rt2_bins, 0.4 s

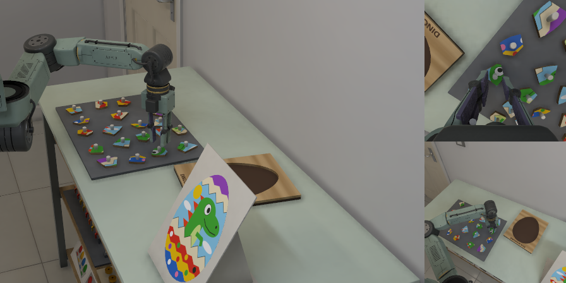R 653 86 885, 0 0 -100, -68 74 0, 28. Base. Camera 126 -1505 1766, 35 81 -47, 92 -39 2

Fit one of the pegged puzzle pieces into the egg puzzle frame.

0 128 129 111 128 129 128 195 128 128 128
